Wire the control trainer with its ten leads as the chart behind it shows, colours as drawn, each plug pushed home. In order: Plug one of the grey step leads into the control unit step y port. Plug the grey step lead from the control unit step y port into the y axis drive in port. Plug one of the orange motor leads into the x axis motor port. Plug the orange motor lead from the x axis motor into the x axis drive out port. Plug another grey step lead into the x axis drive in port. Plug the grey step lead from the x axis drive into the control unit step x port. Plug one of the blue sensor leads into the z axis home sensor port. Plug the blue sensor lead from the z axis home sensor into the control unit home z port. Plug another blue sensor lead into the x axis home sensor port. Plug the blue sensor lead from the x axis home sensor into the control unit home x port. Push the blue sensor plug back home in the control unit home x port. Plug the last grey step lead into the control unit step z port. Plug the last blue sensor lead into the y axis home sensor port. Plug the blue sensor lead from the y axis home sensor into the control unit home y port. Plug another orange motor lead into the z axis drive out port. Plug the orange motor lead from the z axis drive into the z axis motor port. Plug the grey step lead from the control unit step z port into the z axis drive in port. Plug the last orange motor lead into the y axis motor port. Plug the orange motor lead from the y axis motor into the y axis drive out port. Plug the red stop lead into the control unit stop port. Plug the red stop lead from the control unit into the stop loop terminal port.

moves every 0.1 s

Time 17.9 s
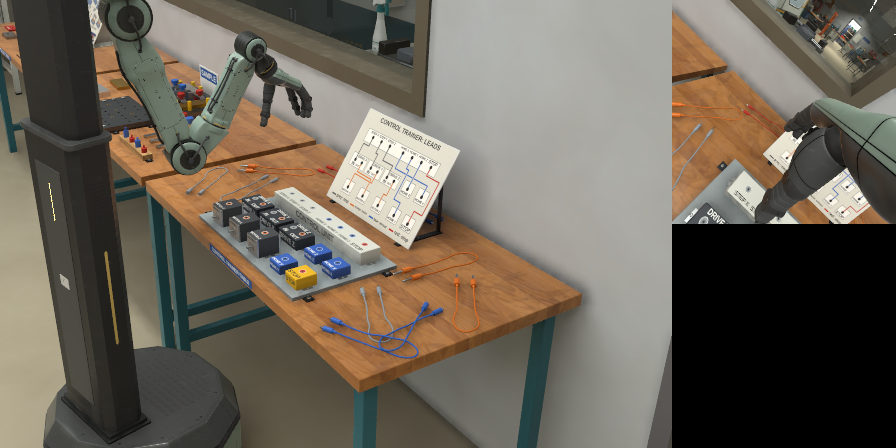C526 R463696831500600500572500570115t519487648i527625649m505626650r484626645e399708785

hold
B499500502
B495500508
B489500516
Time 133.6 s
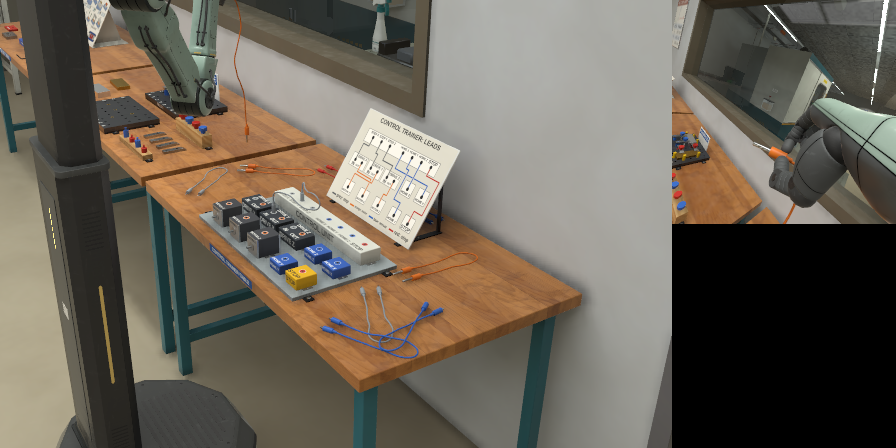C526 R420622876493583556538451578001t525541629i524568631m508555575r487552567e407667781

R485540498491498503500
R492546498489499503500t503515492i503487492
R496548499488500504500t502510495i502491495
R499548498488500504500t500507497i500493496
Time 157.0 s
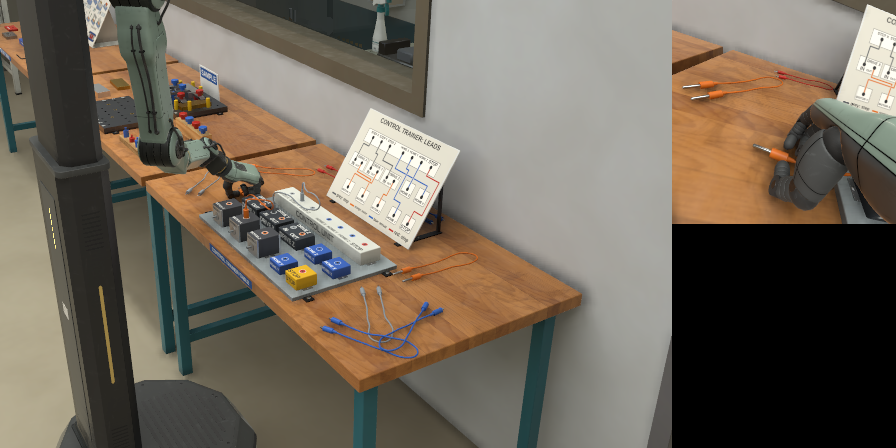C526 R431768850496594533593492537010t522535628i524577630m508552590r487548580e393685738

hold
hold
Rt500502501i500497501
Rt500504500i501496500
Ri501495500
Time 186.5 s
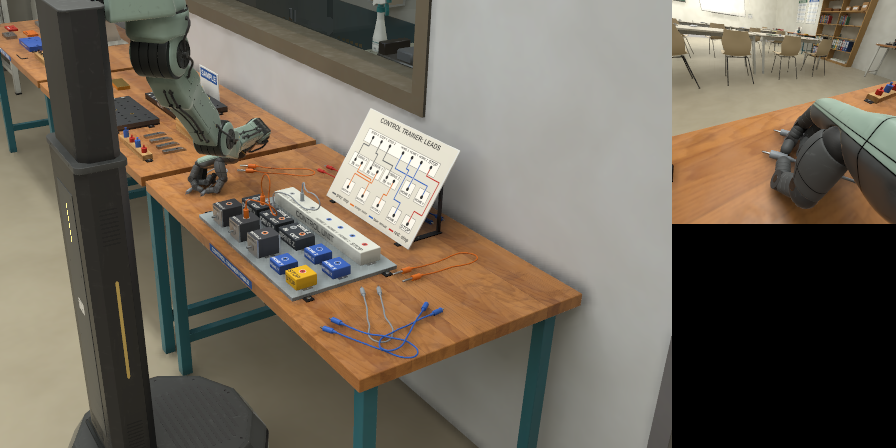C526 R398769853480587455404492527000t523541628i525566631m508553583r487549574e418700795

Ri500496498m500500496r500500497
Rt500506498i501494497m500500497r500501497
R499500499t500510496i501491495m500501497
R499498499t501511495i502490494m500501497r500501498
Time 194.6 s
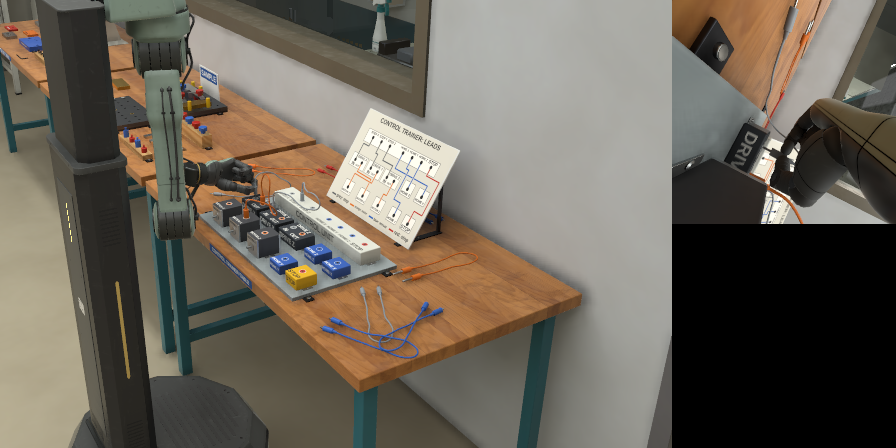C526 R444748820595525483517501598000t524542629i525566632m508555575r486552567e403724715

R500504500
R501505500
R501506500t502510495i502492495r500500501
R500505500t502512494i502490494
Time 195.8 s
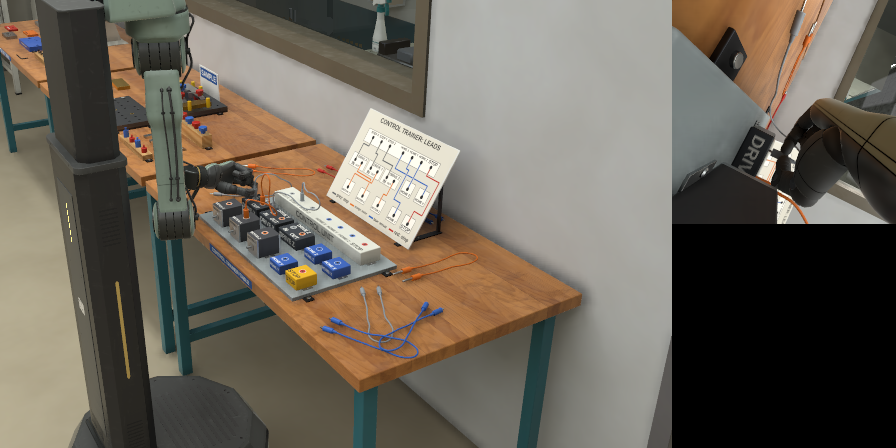C526 R444750820595525483517501598000t523543629i525566632m508555575r486552567e403724716

Rt502511494i502489494
R501501500t501503499i501497499
R501500500t500499500i500501500
R501499500
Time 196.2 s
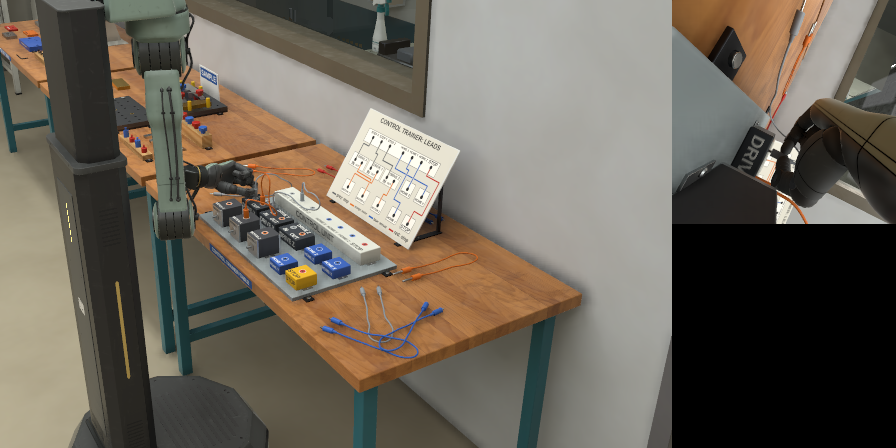C526 R444750820595525483517501598000t523542629i525567632m508555575r486552567e403724716

R501498500t500499500i500501500
R502495499t500499500i500501500
R502492499t500496500i499504500
R502492499t500494500i499508499m500499505r500498504
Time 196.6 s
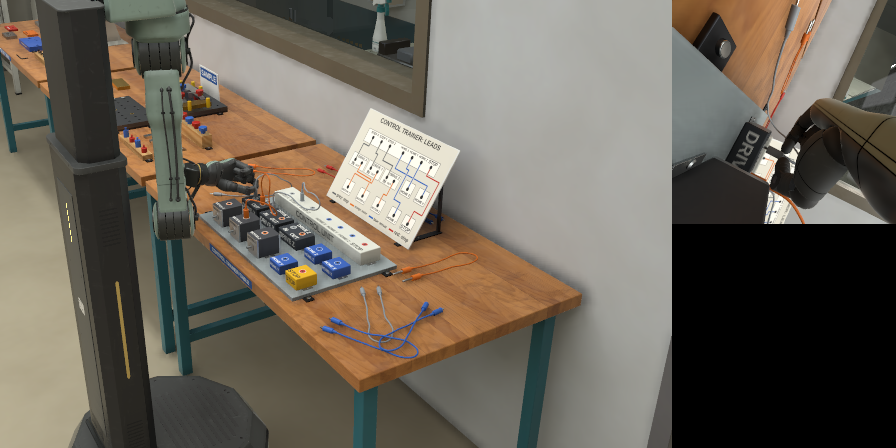C526 R445748820595525483517501598004t523539629i524570632m508555576r486552568e403724715

R502494499t499496500i499506499m500499507r501497508
Rt499500500i500502499m500500507r501497508
R501499500t499503500m500500507r500499506
Rt500503500m500499506r500500504
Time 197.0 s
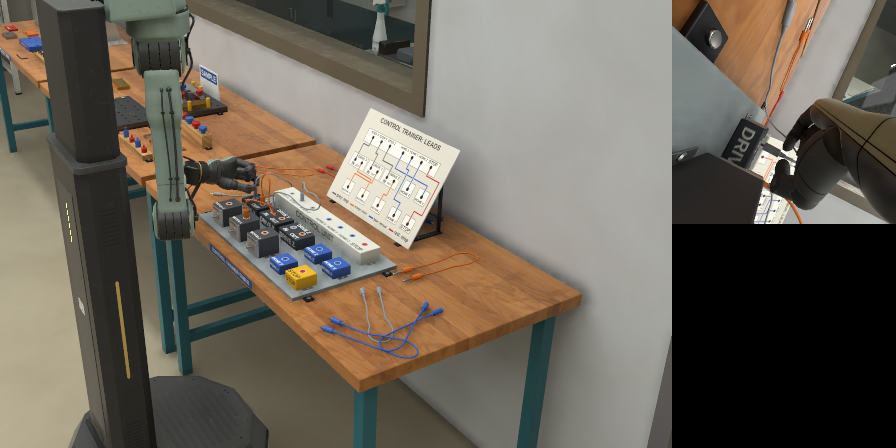C526 R445746819595525483517501598006t522538629i524574631m508554585r486549577e402724715

Ri500499500m500499505r500500503
Rt500501500i500497500m500499503
Rt500504500i500495500
Ri501495500
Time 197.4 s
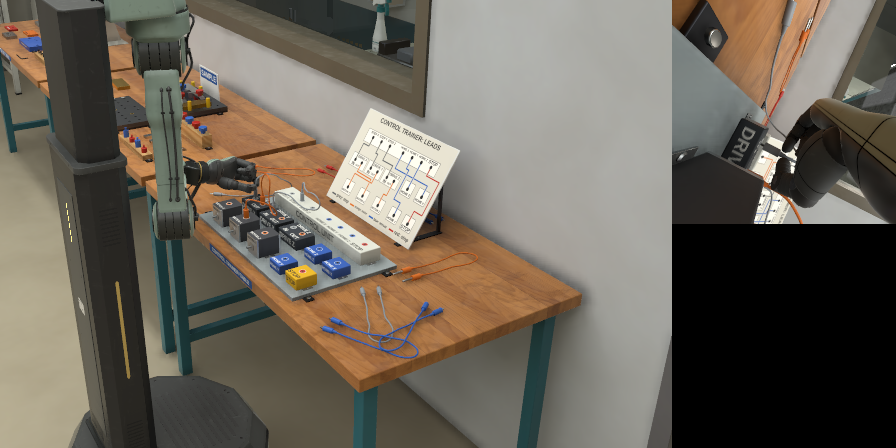C526 R445746819595525483517501598001t522541629i524570631m508552589r487549579e402724715

Rt500504500i501495500
Rt500503500i501495500
Rt500504500i500495500
Rt500500499i500499499
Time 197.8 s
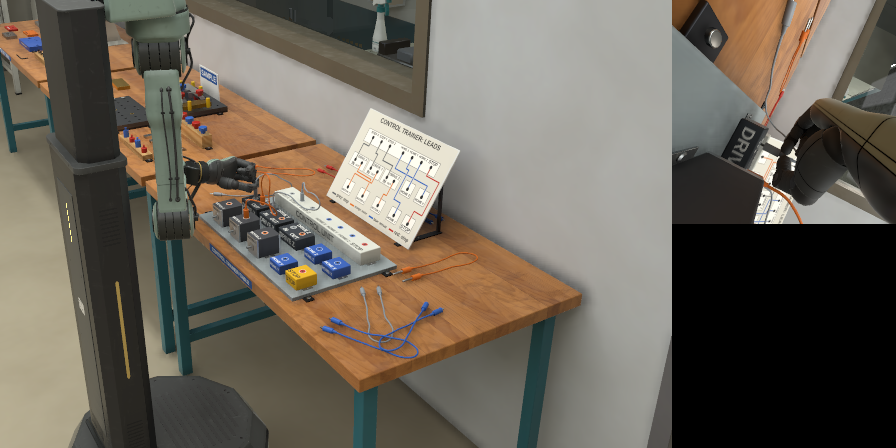C526 R445746819595525483517501598000t522544630i525566632m508552589r487549579e402724715

Rt501508495i501492495m500500498r500500498
Rt502515492i503485491m500500496r500500496
Rt503518491i504483490
Rm500500496r500500497
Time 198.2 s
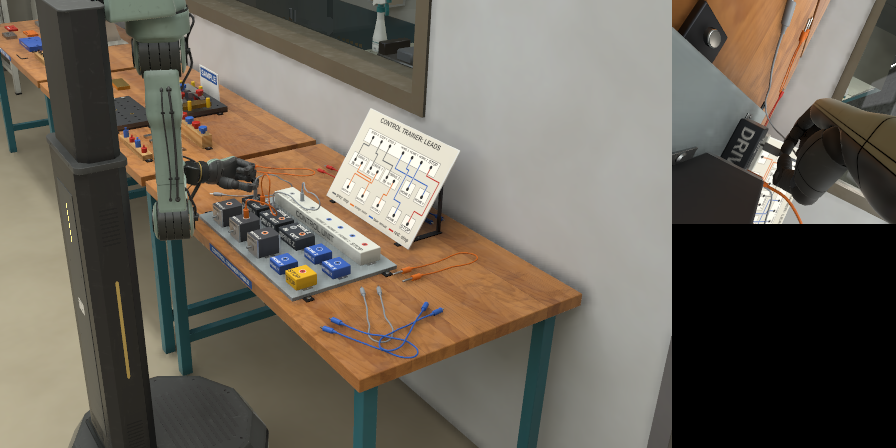C526 R445746819595525483517501598000t522546628i525564630m508552585r487549575e402724715

R500502500m500500496r500500497
R500503500m500500496r500500497
R500505499m500500496r500501497
R500507499t503516491m500500496r500501497
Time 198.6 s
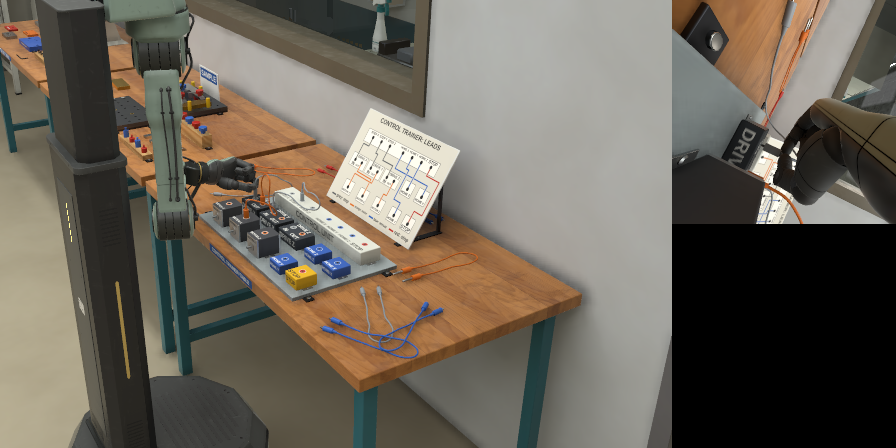C526 R445747819595525483517501598000t522546628i525564630m508552581r487549572e402724715

R501508499
R501509498t503513493i503487492m500501497r500501497
R501510498
R501510498
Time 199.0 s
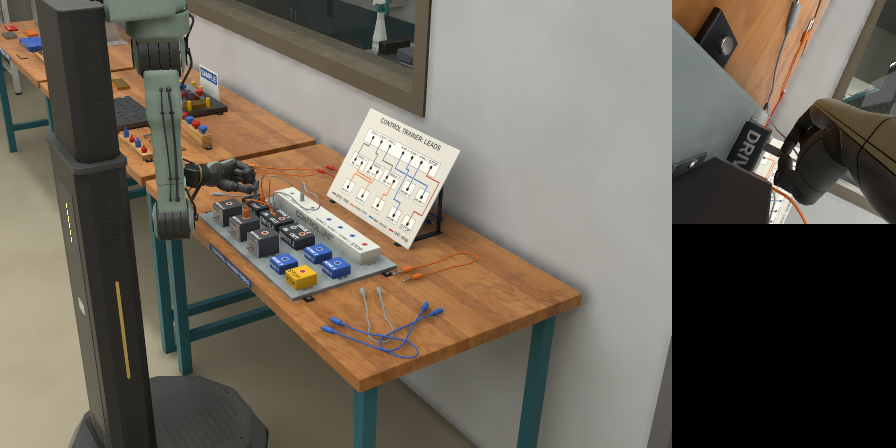C526 R445748819595525483517500598000t521546628i525565630m508553577r486551568e402724715

R501511498t503514492i503485491r500501500
R502512498
R502512498t504515492i503484490
R502512497
Rt505516491i503483489r500500499
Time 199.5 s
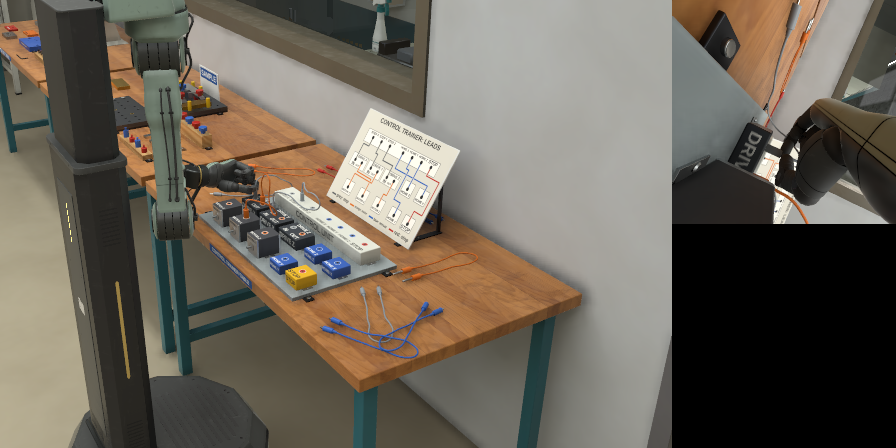C526 R445749819595525484517499599000t520547628i525565631m508553576r486551569e402724715

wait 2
Rt505515492i503484490
R502511497t504507496i501492494m500500503r500499503
R502510498t503494500i499506499m500500507r500497508
R502508498t502487503i498513500m499501509r500498507
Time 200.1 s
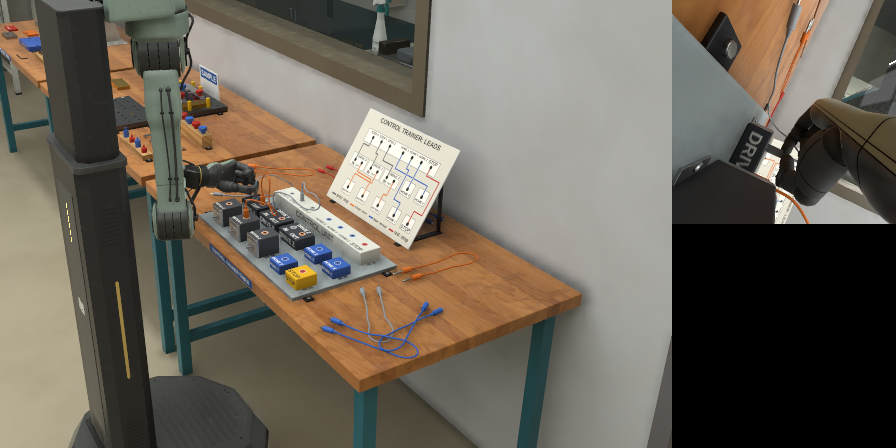C526 R445749819595525483517500599000t519546627i525567630m508553580r487550571e402724715

R501505499t503486504i498514501m499499510r500499507
R500497501t502490502i499510501m500498505r500500505
R498495501t501497499i500503500m500499503
R498495501i500499500r500500502
